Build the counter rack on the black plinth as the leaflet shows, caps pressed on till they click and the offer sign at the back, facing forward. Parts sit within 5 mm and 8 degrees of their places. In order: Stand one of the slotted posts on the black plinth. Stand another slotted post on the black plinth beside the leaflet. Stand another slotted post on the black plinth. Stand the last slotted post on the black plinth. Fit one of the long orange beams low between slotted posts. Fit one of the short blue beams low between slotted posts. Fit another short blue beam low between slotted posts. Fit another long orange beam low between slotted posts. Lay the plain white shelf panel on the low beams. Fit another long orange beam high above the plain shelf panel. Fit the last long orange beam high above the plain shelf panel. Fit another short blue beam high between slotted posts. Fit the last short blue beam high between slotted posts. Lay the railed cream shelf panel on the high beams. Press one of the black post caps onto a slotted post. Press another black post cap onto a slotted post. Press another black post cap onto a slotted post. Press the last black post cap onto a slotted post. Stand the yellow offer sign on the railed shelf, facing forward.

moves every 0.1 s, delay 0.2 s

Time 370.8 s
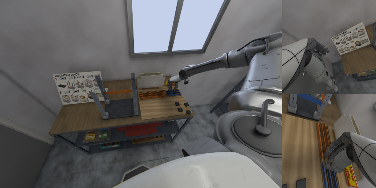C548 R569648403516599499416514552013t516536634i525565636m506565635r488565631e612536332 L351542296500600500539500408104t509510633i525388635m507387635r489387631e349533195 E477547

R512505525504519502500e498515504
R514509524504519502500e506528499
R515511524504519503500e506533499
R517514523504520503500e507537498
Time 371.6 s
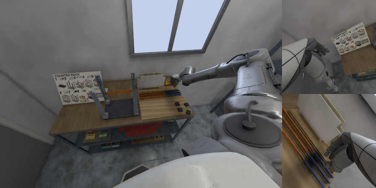C548 R579656423509600500455504589013t516536634i525565636m506565635r488565631e611550335 L351542296500600500539500408104t509510633i525388635m507387635r489387631e349533194 E477547

R510529513503517505500e493544498
R507527510502514504500e490540500
R504522507502510503500
R501513503501506502500
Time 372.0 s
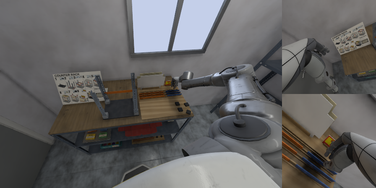C548 R583666429502600501476499597013t516536634i525565636m506565635r488565631e610566334 L351542296500600500539500408104t509510633i525388635m507387635r489387631e349533194 E477547

hold
hold
R501499498
hold
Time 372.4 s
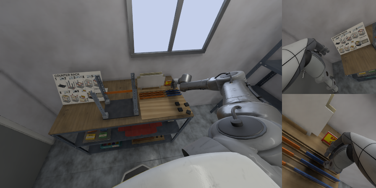C548 R583673431499600502486498599013t516536634i525565636m506565635r488565631e607574334 L351542296500600500539500408104t509510633i525388635m507387635r489387631e350533194 E477547

hold
R499507502501500500500
R499515504
R499520504
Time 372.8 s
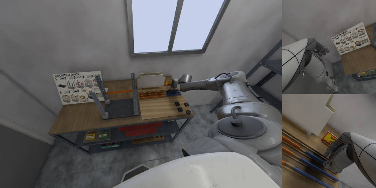C548 R584673432499600502486498599013t516536634i525565636m506565635r488565631e607574334 L351542296500600500539500408104t509510633i525388635m507387635r489387631e349533194 E477547

R500520503
R499518500
R499514499
R500507499
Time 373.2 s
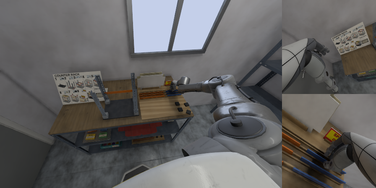C548 R583681433499600502485497599013t516536634i525565636m506565635r488565631e602581335 L351542296500600500539500408104t509510633i525388635m507387635r489387631e350533194 E477547

hold
R501499498
Rt500501500i500498500m500499500r500498500
Rt501504500i500495500m500496500r500495500
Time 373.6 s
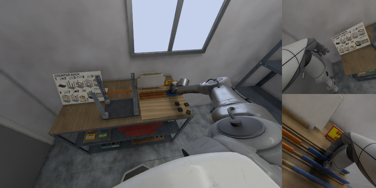C548 R583684434499600503486497599013t516536634i525565636m506565635r488565631e599584336 L351542296500600500539500408104t509510633i525388635m507387635r489387631e350533194 E477547

Ri500494500m500495500r500495500
Rt501504500i500494500m500495500r500494500
Rt501503500i500494500m500495500r500494500
Rt501503500m500495500
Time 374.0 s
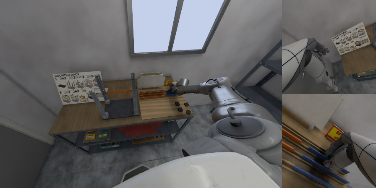C548 R583684434499600503486497599005t517540634i525560636m506561635r488561632e600584335 L351542296500600500539500408104t509510633i525388635m507387635r489387631e350533194 E477547

Rt500501500i499497499m501500500r500496500
Rt501508497i498496498m500500499r500498499
Rt501515494i498493496m500499498r501497499
Rt502516494i498492497m500497498
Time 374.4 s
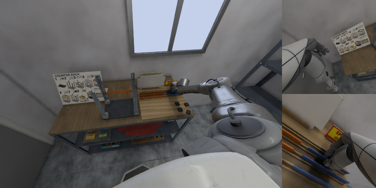C548 R583684434499600503486497599001t517540635i525557636m507558635r488556632e600584335 L351542296500600500539500408104t509510633i525388635m507387635r489387631e350533194 E477547

Rt501515495
R500497498t501514495i498491497r500496498
R500495498t501514495
R500488498t501514495
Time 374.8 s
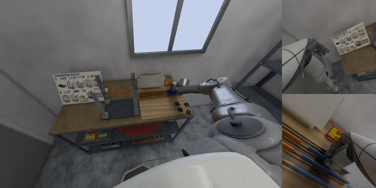C548 R583684434499600503485497599000t517542634i524557636m507557634r489557632e600584335 L351542296500600500539500408104t509510633i525388635m507387635r489387631e350533194 E477547

R500481498t501514495
R500473496t501514495
R500469493t501514495i499491496r500498499
R501467490t501514495
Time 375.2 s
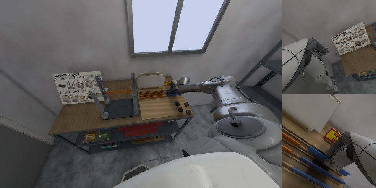C548 R583679433500600503485497599000t517542634i524557636m507557634r489555631e602582335 L351542296500600500539500408104t509510633i525388635m507387635r489387631e350533194 E477547

R501471488t501514495
R501481491t501514495
Rt501514495
Rt501514495
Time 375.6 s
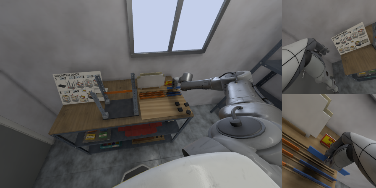C548 R584667430500600503486497599000t517542634i525557635m507557634r489556632e610572332 L351542296500600500539500408104t509510633i525388635m507387635r489387631e349533194 E477547

Rt501514495
R499497499t501514495
R496487498500498500500t501514495
R492476496499496500500t501514495e500477506
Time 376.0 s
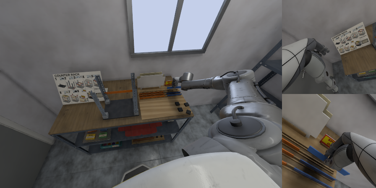C548 R584667430499600503486497599000t517542634i525557635m507557634r489556632e611571331 L351542296500600500539500408104t509510633i525388635m507387635r489387631e349533194 E477547

R484465495498494501500t501514495e501468505
R475459493498492501500t501514495e499463507
R468456491498490501500t501514495i498492497
R464456490497489501500t501514495
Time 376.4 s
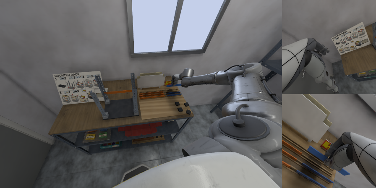C548 R579657429499600501479498598000t517542634i525557635m507557634r489556632e612563332 L351542296500600500539500408104t509510633i525388635m507387635r489387631e349533194 E477547

R461457489497489501500t501514495r500497499
R459459489497488501500t500514495
R458461488497486501500t500514495
R457462488497485501500t500514495i498491496
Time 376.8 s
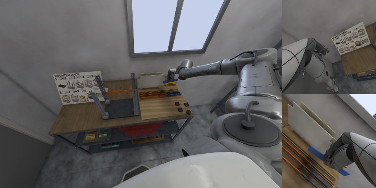C548 R567642426498600499467500594000t517542634i525557636m507557634r489556632e613549333 L351542296500600500539500408104t509510633i525388635m507387635r489387631e350533194 E477547

R456463487498485501500t500514495
R455464487498485501500t500514495
R454466486498484501500t500514495i499491497e485484509
R453468486498484501500t500513495m499498500
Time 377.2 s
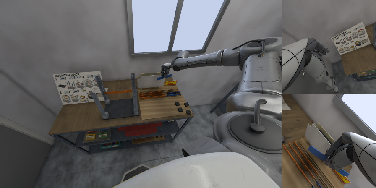C548 R548625421497600495447503585000t517543634i524557635m507557634r489555632e610540335 L351542296500600500539500408104t509510633i525388635m507387635r489387631e350533194 E477547

R452469485499483501500t500513495
R451471484499483501500t500513495r500497498
R450473483500482501500t500514495m500498499
R449475482500482501500t500514495e476494514
